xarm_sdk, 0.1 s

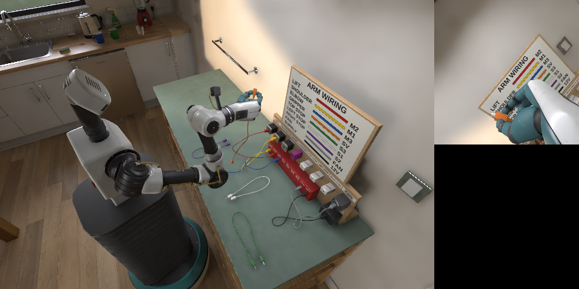R 505 -257 560, 84 53 -8, 53 -85 -4, 1, tips 17 36 124, 16 58 125, 7 45 62, -10 43 55, -22 42 50. Base. Camera -14 -742 1039, 40 57 -72, 78 -62 -6
arm.set_servo_cartesian([505.4, -257.2, 560.0, -156.2, -84.9, 8.4])
arm.set_gripper_position(10)
arm.move_thumb(17.1, 35.7, 124.0)
arm.move_index(16.3, 58.3, 125.2)
arm.move_middle(6.8, 45.3, 62.4)
arm.move_ring(-10.2, 43.2, 55.4)
arm.move_little(-22.1, 41.8, 50.4)
base.move(0.0, 0.0, 0.0)

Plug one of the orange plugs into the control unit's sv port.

arm.set_servo_cartesian([505.7, -256.0, 560.1, -156.2, -84.9, 8.5])
arm.set_gripper_position(0)
arm.move_thumb(18.7, 49.4, 119.1)
arm.move_index(18.3, 45.0, 120.2)
arm.move_middle(6.8, 45.4, 62.4)
arm.move_ring(-10.3, 43.4, 55.1)
arm.move_little(-21.6, 41.5, 50.8)
base.move(0.0, -0.1, 0.0)
